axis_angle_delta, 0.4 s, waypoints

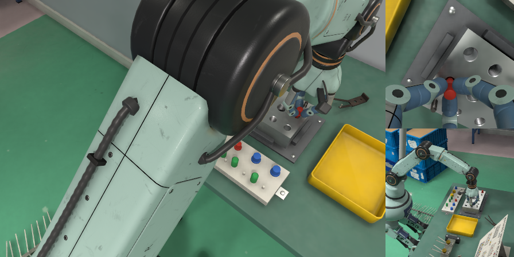R 563 -17 70, 0 1 -100, -6 100 1, 8, tips 0 -12 146, 11 6 146, -11 6 146. Base. Camera 95 -108 591, 42 39 -82, 65 -76 -2

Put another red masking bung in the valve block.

position: 0.0 0.1 -1.7; gripper: 0.0; thumb: 0.0 0.8 -0.4; index: -0.8 -0.4 -0.5; middle: 1.0 -0.7 -0.6
